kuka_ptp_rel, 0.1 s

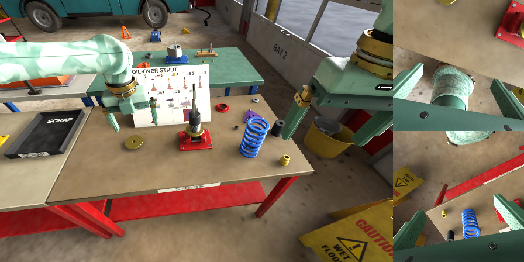R joints 121 48 -84 122 -108 125 -147, 367 -187 427, 0 0 -100, 0 100 0, 110. L joints 112 46 -108 100 128 -97 102, 502 239 278, 0 0 -100, 35 -94 0, 110. Torso joints 317. Base. Head 6 46. Camera 154 9 633, 69 8 -72, 11 -99 0

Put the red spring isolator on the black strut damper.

R: PTP_REL {A1 -0.03, A2 0.03, A3 -0.07, A4 -0.11, A5 -0.04, A6 -0.02, A7 -0.14}
L: PTP_REL {A1 -0.05, A2 -0.12, A3 0.00, A4 -0.17, A5 0.03, A6 -0.01, A7 -0.05}
SET_base({forward 1.2, left -1.1, turn_left 0.25})
